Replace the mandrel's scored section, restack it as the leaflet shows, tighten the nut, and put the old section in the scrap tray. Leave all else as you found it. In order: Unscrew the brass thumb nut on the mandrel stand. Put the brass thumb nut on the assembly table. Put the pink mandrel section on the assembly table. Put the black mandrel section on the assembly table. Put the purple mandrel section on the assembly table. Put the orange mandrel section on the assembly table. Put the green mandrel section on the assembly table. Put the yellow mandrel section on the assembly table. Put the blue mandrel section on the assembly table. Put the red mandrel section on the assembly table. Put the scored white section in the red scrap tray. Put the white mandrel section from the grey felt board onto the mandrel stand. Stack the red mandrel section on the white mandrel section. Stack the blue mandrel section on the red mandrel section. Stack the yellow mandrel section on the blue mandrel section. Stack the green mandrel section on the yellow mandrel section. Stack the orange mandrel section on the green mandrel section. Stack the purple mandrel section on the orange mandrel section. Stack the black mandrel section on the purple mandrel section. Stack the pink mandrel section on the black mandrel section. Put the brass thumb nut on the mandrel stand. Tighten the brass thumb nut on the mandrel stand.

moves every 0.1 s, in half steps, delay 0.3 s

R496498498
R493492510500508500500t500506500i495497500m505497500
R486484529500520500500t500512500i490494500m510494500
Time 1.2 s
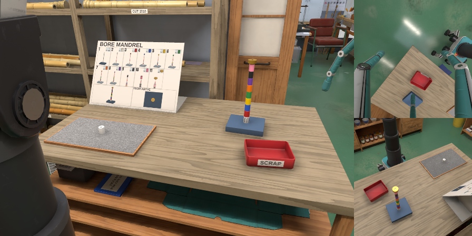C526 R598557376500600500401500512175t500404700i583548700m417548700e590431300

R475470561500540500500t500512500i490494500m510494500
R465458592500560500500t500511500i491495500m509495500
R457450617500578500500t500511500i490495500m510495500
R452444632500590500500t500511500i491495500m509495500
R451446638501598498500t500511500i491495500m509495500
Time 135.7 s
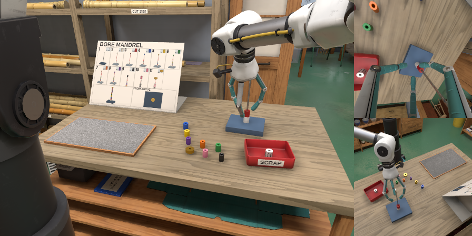C526 R554594450516594531542466584042t500474699i523514700m475515699e572506344

R353524580463500517500
R361528581467500517500
R369536574473500514500
R392542559482500509500
R416542544
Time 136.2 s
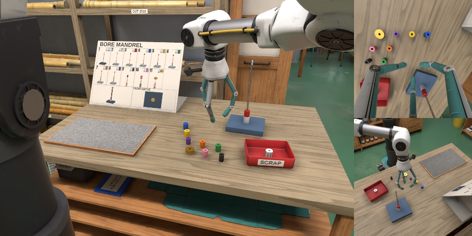C526 R531597448508598516545482588043t500472700i524514700m476514699e559511358

R449530527
hold
hold
hold
hold
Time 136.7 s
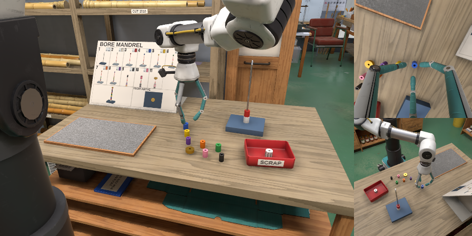C526 R506606461500600499545501589043t500472700i524514700m476514699e536514377

hold
hold
R501498498
hold
hold
R498498499
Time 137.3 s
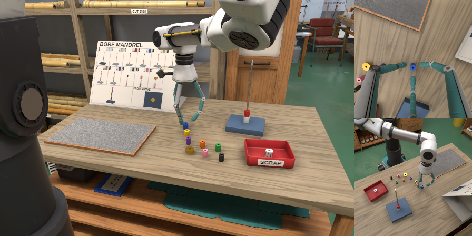C526 R505607462500600500545500589043t500472700i524514700m476514699e535514377

hold
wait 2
R496510498t500506500i495497500m505497500
R496520498t500512500i490494500m510494500
R497528496t500513500i490494500m510494500
R496524498t500502499i498498499m502499499
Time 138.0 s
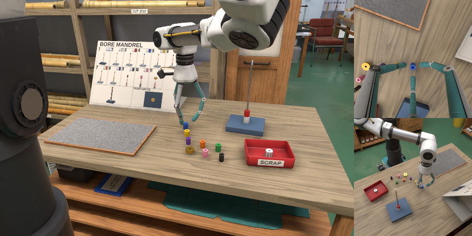C526 R506607462500600500545500589043t500473700i524514700m476514699e535514377

R496516498t500507498i491495497m509495497
Rt500503500i496498500m504498500
Rt500506499i494497499m506496499
Rt500511496i486492495m513492495
Rt500515494i480488491m520489491
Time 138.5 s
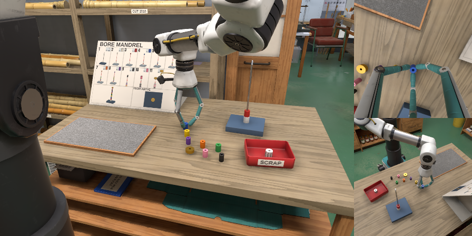C526 R505612462500600500545500589017t500486699i513507698m487507698e532515377

hold
R499494497
R499484497
R501456498m518491492
R507422499e537474502
R527388500
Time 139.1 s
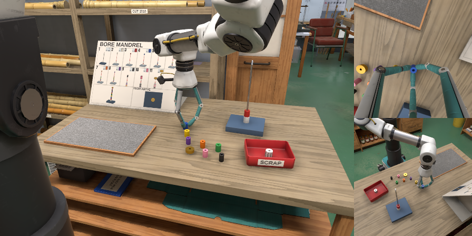C526 R505612462500600500545500589014t500488698i513507699m488507698e532515377

R552366498
R576358499
R589356499
R596360500
R596360500e565434494
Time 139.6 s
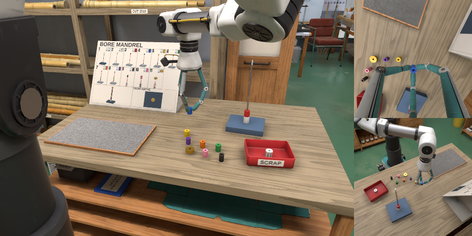C526 R509596462500600500545499589014t500488698i513507699m488507698e541511376

R596360500e560430496
R597360498
R601366498i480488491m519492493
R605378500
R612408499
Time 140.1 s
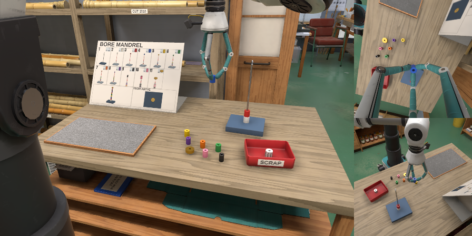C526 R531565463500600501545499589014t500488698i513507699m488507698e556498374

R614444499
R598486499
R572514499
R538520499
R514514498
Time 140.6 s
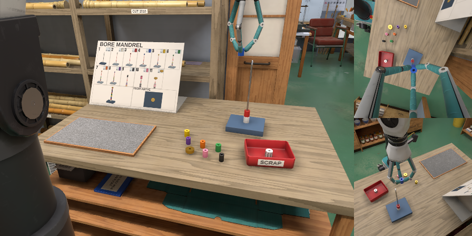C526 R551545463500600500545500589014t500488698i513507699m489508698e564487372

hold
hold
Rt500512496i480489491
hold
hold
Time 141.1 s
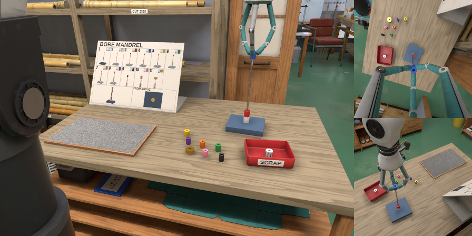C526 R561548463500600500545500589014t500488698i513507699m489508698e566486371

Ri478489491
R496496498
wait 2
R495498496
R496500494
R496504494
R497506496
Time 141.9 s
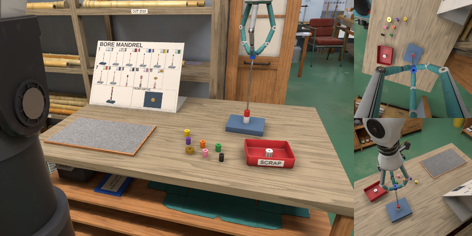C526 R561548463500600500545500589014t500488698i513508699m489508698e566486371

R496512498
R496520498503500499500
R496546494509500495500
R495576491520500490500e521536452
R494606488529500485500
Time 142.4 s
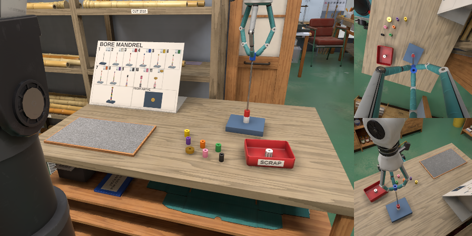C526 R561550463500600500545500589014t500488698i513508699m489508698e566487371

R493624488536500482500
R493634488538500481500
R491634487538500481500
R494624490528498487500
R494608495
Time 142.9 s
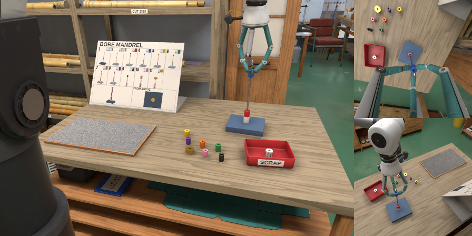C526 R561566463507599513545485588014t500488698i513508699m489507698e569495361

R496582498t501510497i479488490m519490492
R496558498503500499500i478487489
R496532498i479488490
hold
Rm520491491
